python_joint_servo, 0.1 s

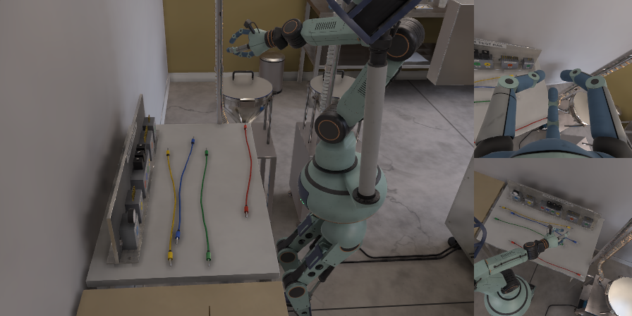R joints 40 -37 136 54 10 37, 329 -225 1321, 78 -51 -37, -54 -84 3, 29, tips 0 -23 147, 19 11 146, -19 11 146. Torso joints 282. Base. Camera 437 1266 1856, -7 -82 -57, -100 7 2
arm.servo_j([0.693, -0.641, 2.378, 0.936, 0.167, 0.651])
arm.gripper.move(0.029)
arm.move_thumb(0.000, -0.023, 0.147)
arm.move_index(0.019, 0.011, 0.146)
arm.move_middle(-0.019, 0.011, 0.146)
torso.move(0.282)
base.move(0.000, 0.000, 0.000)

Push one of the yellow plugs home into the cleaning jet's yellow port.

arm.servo_j([0.538, -0.617, 2.371, 0.888, 0.083, 0.703])
arm.gripper.move(0.030)
arm.move_thumb(0.000, -0.023, 0.146)
arm.move_index(0.020, 0.011, 0.146)
arm.move_middle(-0.020, 0.011, 0.146)
